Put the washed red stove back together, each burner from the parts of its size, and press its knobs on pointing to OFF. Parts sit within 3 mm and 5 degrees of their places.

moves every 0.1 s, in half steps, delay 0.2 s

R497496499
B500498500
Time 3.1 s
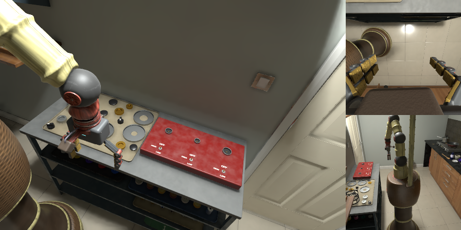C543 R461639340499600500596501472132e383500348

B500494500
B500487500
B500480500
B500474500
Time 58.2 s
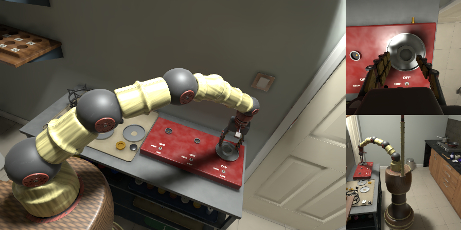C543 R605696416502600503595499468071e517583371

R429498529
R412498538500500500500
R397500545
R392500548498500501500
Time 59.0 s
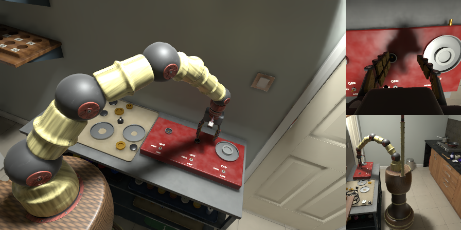C543 R573698430502600502595499468075e502569378

R387500548
R387500548
R389500547499500503500
R389500547
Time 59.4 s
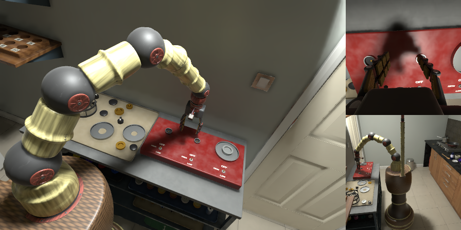C543 R551698440502600501595499468075e491562383

R389502547
R388500550
R387500548499500503500
R389500547
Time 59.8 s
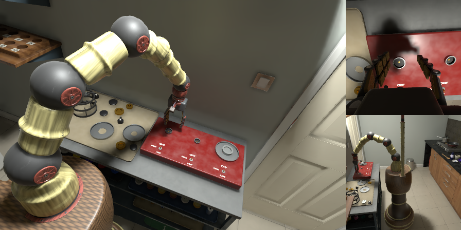C543 R529699450501600501595499467075e480559389

R389502547
R390500549
R387500548
R389502547
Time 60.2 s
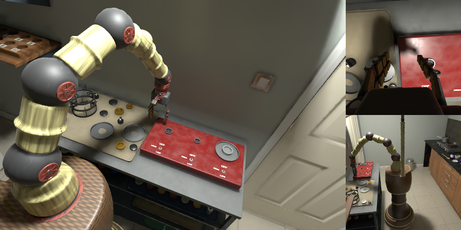C543 R506700460501600500595499467075e469557394

R389502547
R390502549
R390502549
R392504548
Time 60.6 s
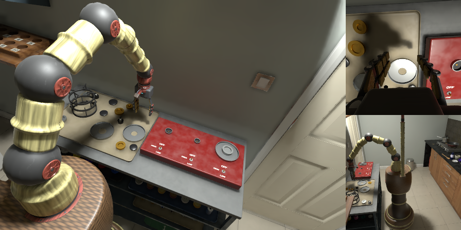C543 R484701470501600500595499467075e457557400

R393506545
R395510544502498504500
R403520542
R417528535
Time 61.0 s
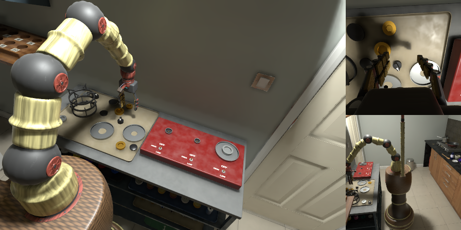C543 R461703480501600500595499468075e446559406

R446532523
R476528510
R496516500501500502500
hold
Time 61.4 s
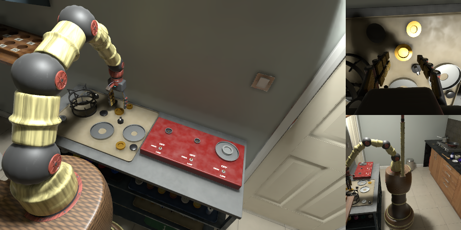C543 R446709486500600500595500468075e437564412

hold
R501498497
R501500497
R504510498
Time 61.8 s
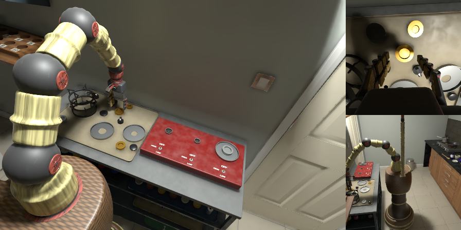C543 R446710486500600500595500468075e437566413

R508522498
R508536498
R505538497
R501530497
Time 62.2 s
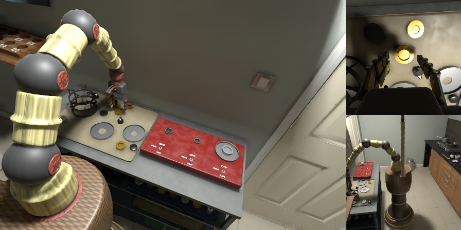C543 R447713487500600500595500468075e437568414

R501520497502500499474
R501508497
R500504496500500500500
hold
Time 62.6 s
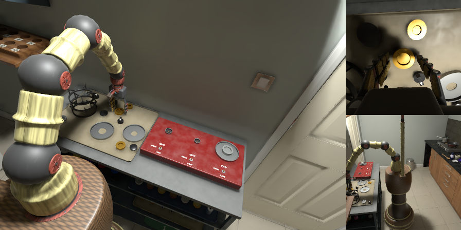C543 R447721487500600500595500468075e438572416

R501498497
hold
hold
hold
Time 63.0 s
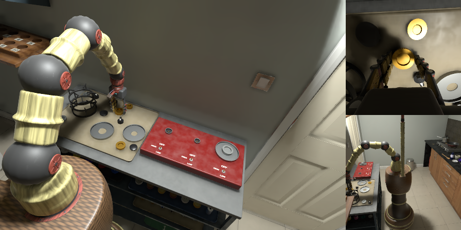C543 R447721487500600500595500468059e438573417

hold
hold
hold
R504496496
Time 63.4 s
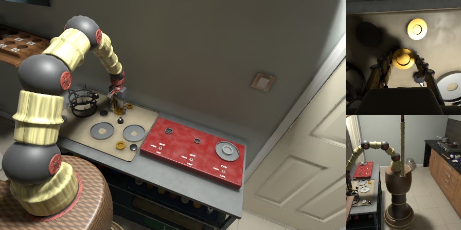C543 R447721487500600500595500468058e438573417

hold
R504498496
hold
hold
